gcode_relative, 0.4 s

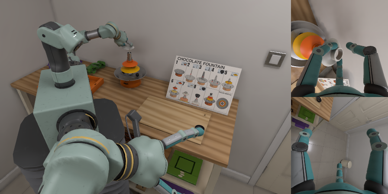R 258 -404 446, 80 19 -57, 46 -81 36, 142, tips 0 -82 147, 71 41 147, -71 41 147. L 403 653 323, 53 60 -61, 17 63 76, 40, tips 0 28 147, 17 -5 149, -33 -19 147. Camera 103 -636 820, 26 76 -59, 95 -32 0

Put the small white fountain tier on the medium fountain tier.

T2 G91 G1 X4.9 Y-6.7 Z-28.4 A2.3 B-0.5 C0.0 S24.9
